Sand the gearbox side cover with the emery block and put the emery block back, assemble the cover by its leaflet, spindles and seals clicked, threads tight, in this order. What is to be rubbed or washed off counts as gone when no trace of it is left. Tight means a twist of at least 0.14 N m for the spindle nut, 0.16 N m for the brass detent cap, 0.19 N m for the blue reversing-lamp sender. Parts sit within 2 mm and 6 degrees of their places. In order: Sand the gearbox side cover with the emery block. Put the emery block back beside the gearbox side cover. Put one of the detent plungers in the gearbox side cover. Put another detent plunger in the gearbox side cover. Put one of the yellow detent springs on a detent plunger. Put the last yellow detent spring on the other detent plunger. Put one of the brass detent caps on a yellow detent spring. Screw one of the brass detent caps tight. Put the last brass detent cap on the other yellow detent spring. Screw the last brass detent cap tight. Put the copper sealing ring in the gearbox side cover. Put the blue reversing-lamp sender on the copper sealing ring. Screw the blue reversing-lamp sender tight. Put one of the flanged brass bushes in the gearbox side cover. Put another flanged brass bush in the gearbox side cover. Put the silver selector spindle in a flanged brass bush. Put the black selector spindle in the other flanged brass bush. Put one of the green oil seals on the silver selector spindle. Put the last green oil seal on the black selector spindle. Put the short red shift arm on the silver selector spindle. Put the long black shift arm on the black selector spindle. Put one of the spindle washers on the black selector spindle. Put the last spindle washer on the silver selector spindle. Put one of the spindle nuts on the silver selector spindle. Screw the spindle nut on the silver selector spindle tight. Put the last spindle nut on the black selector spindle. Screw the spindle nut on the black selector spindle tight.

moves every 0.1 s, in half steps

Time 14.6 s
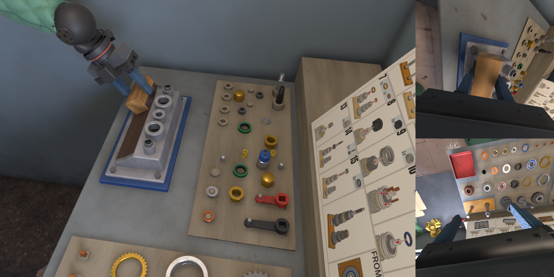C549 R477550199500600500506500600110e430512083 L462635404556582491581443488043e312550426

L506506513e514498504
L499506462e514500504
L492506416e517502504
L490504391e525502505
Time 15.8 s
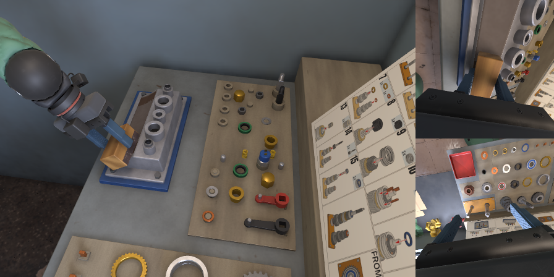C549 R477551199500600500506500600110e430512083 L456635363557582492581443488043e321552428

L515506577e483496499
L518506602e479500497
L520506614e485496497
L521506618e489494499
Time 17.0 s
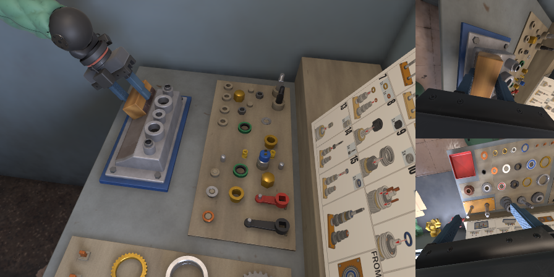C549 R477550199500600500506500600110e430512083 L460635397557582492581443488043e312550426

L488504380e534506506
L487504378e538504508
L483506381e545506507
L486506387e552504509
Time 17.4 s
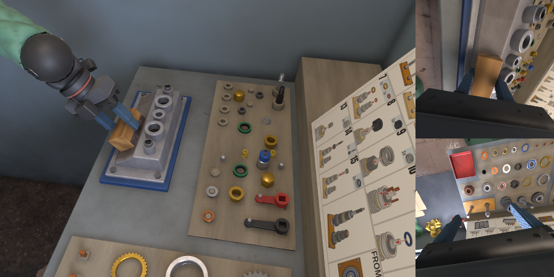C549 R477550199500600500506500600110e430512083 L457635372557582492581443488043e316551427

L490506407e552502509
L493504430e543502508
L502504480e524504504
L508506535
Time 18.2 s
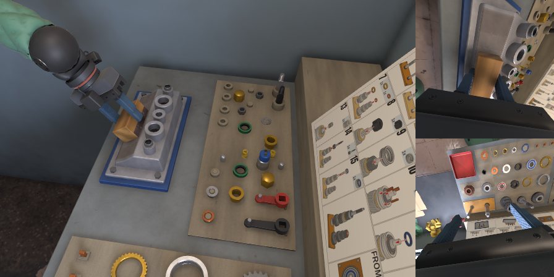C549 R476550199500600500506500600110e430512083 L459635384557582492581443488043e314551427

L521506615e500494500
L522506610e507494502
L519506594e513498503
L514506567e511498504
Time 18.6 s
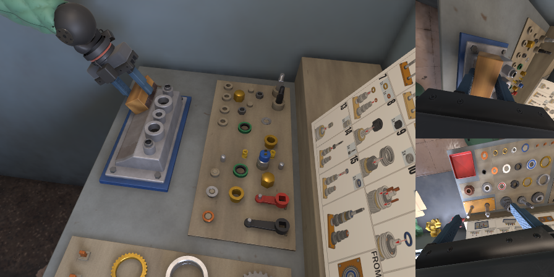C549 R477550199500600500506500600110e430512083 L462635405557582491581443488043e312550426

L506506513e518500503
L498506463e515504503
L492504416e521504503
L487506391e522504505
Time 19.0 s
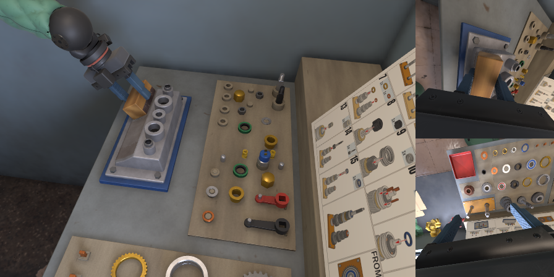C549 R477550199500600500506500600110e430512083 L460635397557582492581443488043e312550426

L487504378e534504506
L488504380e536502509
L485506379e548506507
L486506387e552504509
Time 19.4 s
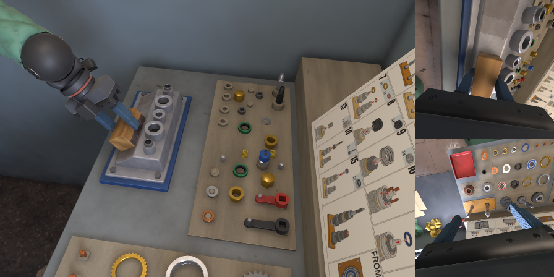C549 R477550199500600500506500600110e430512083 L457635372557582492581443488043e316551427

L490506404e552506509
L493504430
L502504480
L508506535
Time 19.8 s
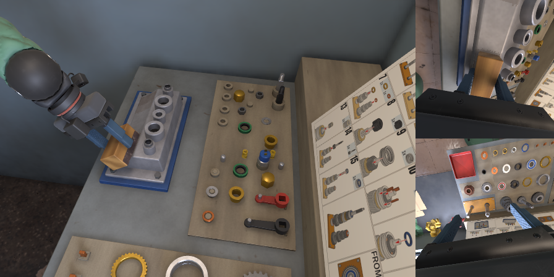C549 R477550199500600500506500600110e430512083 L456635363557582492581443488043e321551428

L513506578e480496498
L516506604e481498495
L521504615e483492499
L521506615e492494499
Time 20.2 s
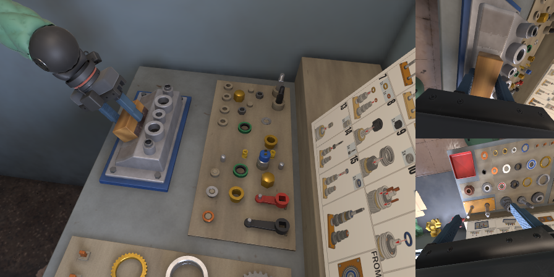C549 R476550199500600500506500600110e430512083 L458635381557582492581443488043e315550427

L521506615e500496500
L522506610e507494502
L519506594e515496503
L513506565e518498503
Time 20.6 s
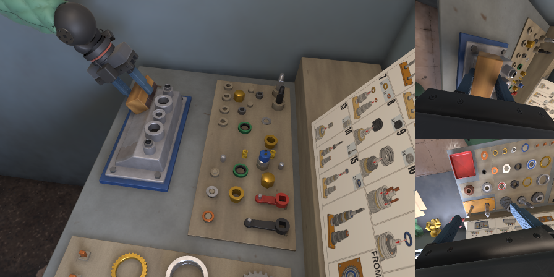C549 R477550199500600500506500600110e430512083 L462635405557582491581443488043e312549426

L505506512e515502503
L499506462e514500504
L493504417e517502504
L488504390e525502505
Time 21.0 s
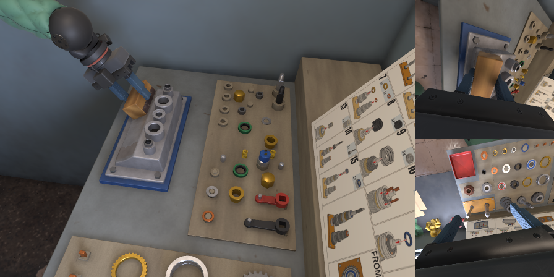C549 R477550199500600500506500600110e430512083 L461635400557582492581443488043e312549426

L488504380e529504507
L487506378e535510507
L486506381e542506509
L487506388e550502510
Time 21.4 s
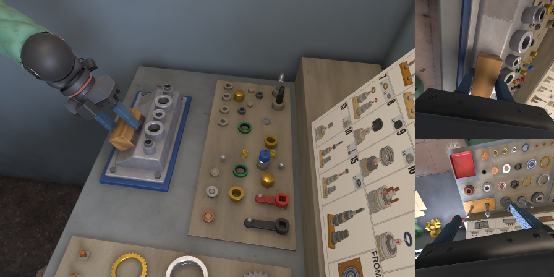C549 R477550199500600500506500600110e430512083 L457635372557582492581443488043e316551427

L489506402e552504509
L492506426e546502508
L498504457e534504506
L500504482e524500504
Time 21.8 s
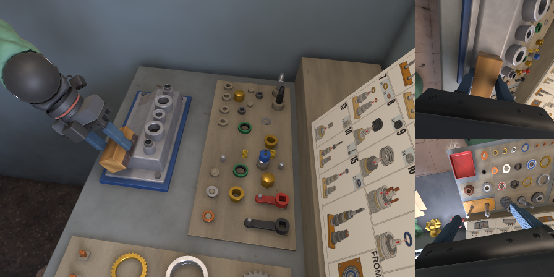C549 R477551199500600500506500600110e430512083 L455635360557582493581443488043e322552428

hold
hold
L507504520
L510504549
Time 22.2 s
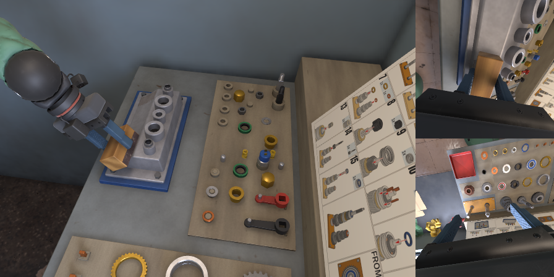C549 R477550199500600500506500600110e430512083 L456634363557582492581443488043e322551428

L514506582e477496498
L518506602e479498497
L521506615e485498497
L521506618e492492499
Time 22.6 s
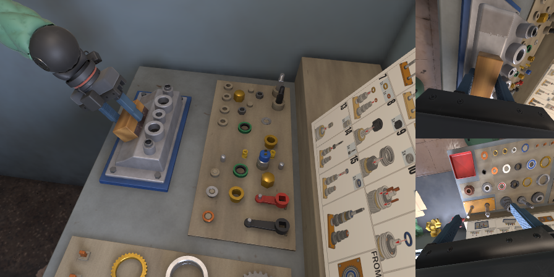C549 R476550199500600500506500600110e430512083 L459635385557582492581443488043e315550427

L520506614e500494500
L520506608e507492502
L518506590e515496503
L514506569e515502503
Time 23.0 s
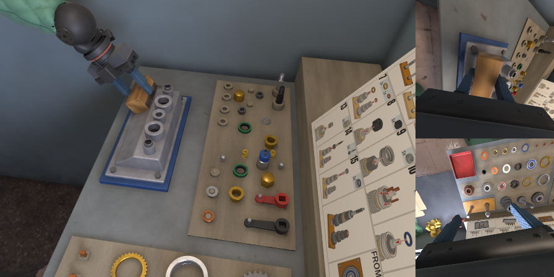C549 R477551199500600500506500600110e430512083 L462635405557582491581443488043e312549426

L508506538e515504503
hold
hold
hold
L501504476
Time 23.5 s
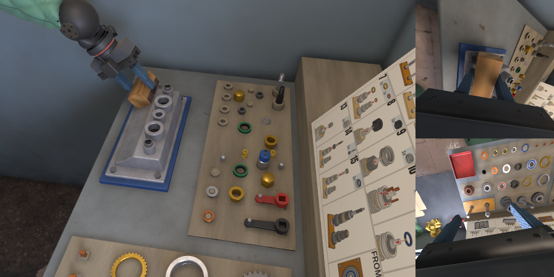C549 R477550199500600500506500600110e430512083 L462635409557582491581443488043e312549426

L496504446
L492506413e517502504
L487506391e522504505
L486504381e531506506
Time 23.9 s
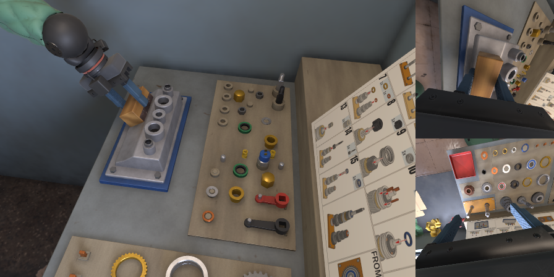C549 R477550199500600500506500600110e430512083 L460635390557582492581443488043e313549426

L486504381e535506507
L486504381e543508508
L486506387e553508508
L490506404e550504510
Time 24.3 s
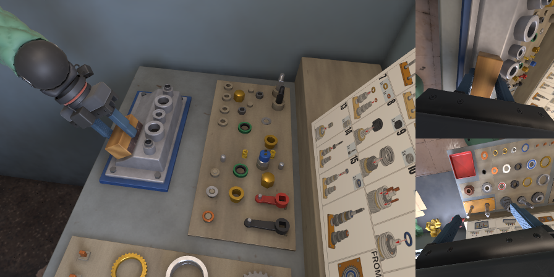C549 R477550199500600500506500600110e430512083 L457635369557582492581443488043e318551427

L492504426e548504507
L498504457
hold
hold
hold
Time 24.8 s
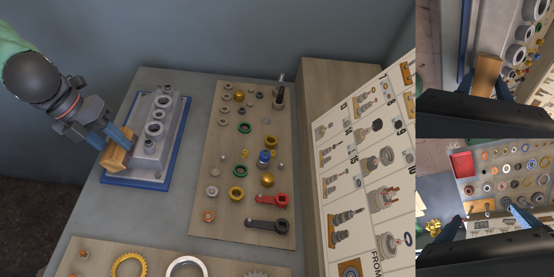C549 R477550199500600500506500600110e430512083 L455635360557582492581443488043e322551428

L489486493497498500500
L478470492494494502500
L478466487491486508500
L486474480486476512500
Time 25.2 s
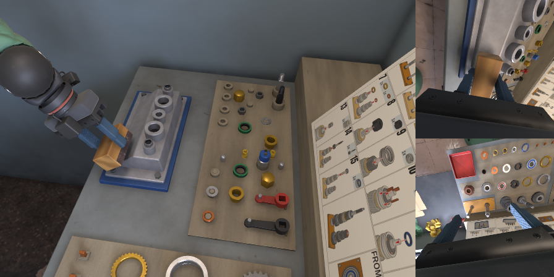C549 R477551199500600500506500600110e429512083 L453631358555583492583445495043e319551427

L496484477485470513500
L501492476483470514500
L504494476483470514500e551506504
L502492475486468514500
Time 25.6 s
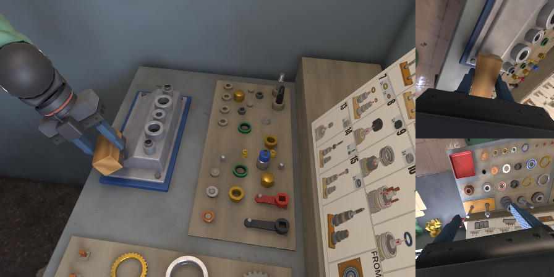C549 R477551199500600500506500600110e430512083 L453629354548588493587455521043e326552428

L501492476486468514500
L499492474486468514500
L502492475487468513500
L502492475487468513500
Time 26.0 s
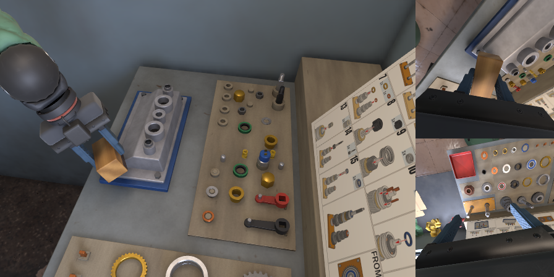C549 R477550199500600500506500600110e430512083 L453628349540592494583467545043e335551429

L504494476489468515500
L505496475490468513500
L508496475490466513500
L509496474490466513500
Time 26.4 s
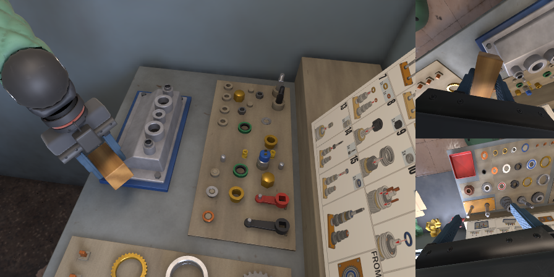C549 R477550199500600500506500600110e430512083 L455628344531595496571480568043e346549429

L512496474492468512500
L514496473493466514500
L515498474493466514500
L519498473495466512500
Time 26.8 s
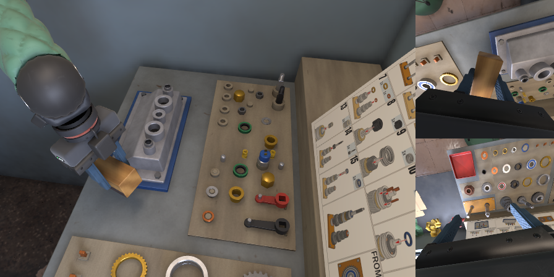C549 R477550199500600500506500600110e430512083 L458628339523597497555490583043e360548428

L519500473495466512500e576486488
L519500473495466512500e578486487
L516504476496466511500e572488484
L515508477497464513500e567492480
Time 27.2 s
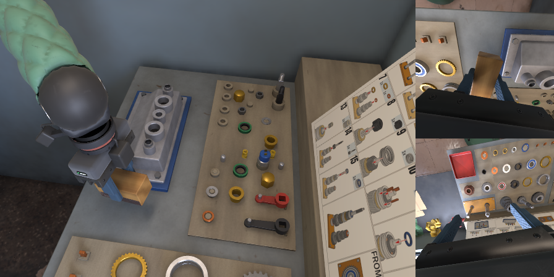C549 R477551199500600500506500600110e430512083 L463629334515599498532497595043e373545426

L513516481499464511500e565494482
L510528484499466511500e561496480
L504542489499466511500
L498550494501468510500
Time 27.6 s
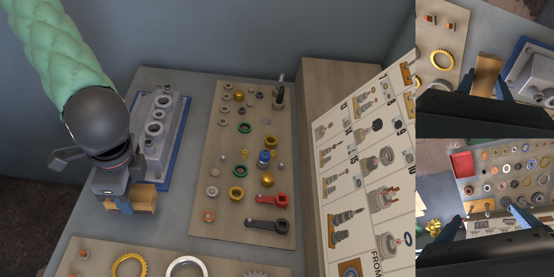C549 R477551199500600500506500600110e430512083 L466634330506600499506500600043e384545422

L496544498501474507500
L497532500500482506500
L497522500
L497516497
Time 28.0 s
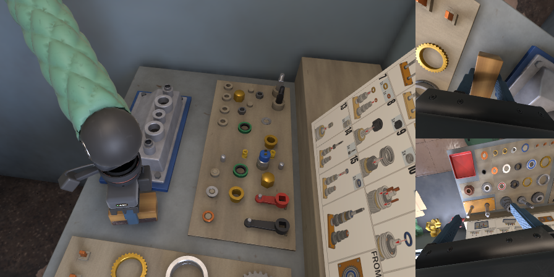C549 R477550199500600500506500600110e429512083 L466644330500600500489500599043e389546421

L497506497
hold
L497498500500498500500
hold
